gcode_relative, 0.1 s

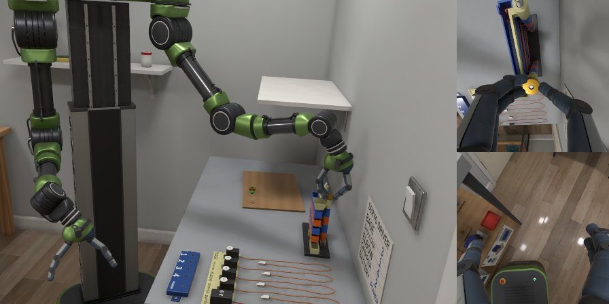R 488 -168 810, 50 0 -87, 0 -100 0, 126, tips 0 -88 137, 12 87 139, -12 87 139. L 627 587 1003, -6 -5 -100, 71 70 -8, 17, tips 0 17 144, 12 -16 146, -12 -18 146. Base. Camera 1577 -265 1556, -84 42 -33, 43 90 5

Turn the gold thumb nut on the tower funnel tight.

T2 G91 G1 X-0.2 Y-0.1 Z-0.4 A-0.2 B0.0 C0.9 S2.3
T2 M100 (thumb) 0.0 5.3 2.4
T2 M100 (index) 0.0 -4.3 1.6
T2 M100 (middle) 0.0 -4.8 2.0
